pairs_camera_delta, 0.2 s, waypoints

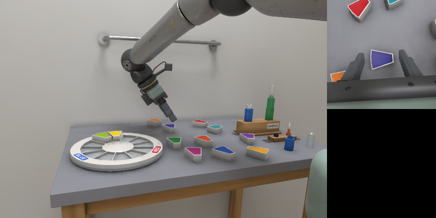R 22 23 784, 54 79 29, 23 19 -95, 64. Camera 1009, 2 -98 -19

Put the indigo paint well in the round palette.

position x=+0 y=+1 z=+1 rotation rx=+0.1 ry=+0.2 rz=+0.0
